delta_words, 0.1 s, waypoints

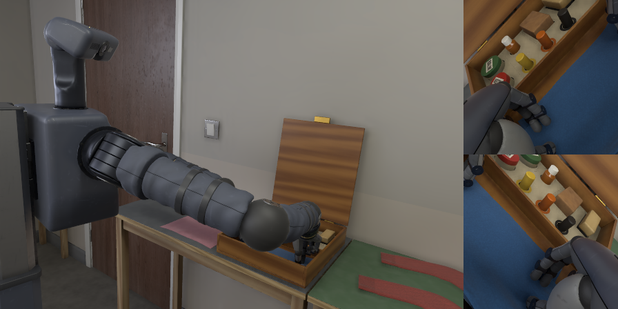R 238 538 948, -2 100 -1, 35 2 94, 18, tips 14 30 124, 24 64 125, 6 63 125, -10 40 66, -22 39 59. L 84 537 1065, 0 100 -3, -77 -2 -64, 19, tips 15 -30 124, 23 -64 125, 7 -63 125, -10 -40 66, -22 -39 59. Base. Camera 564, 1 22 98, 100 -6 0

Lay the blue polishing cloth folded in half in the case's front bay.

R right 6 down 2 away 8 tipaway 0 close 1t500501500i500500500m500500500r500500500l500500500 L right 4 away 6 tipaway 0 open 1t500500499i501500500m499499500r500500500l500500500 B500500500
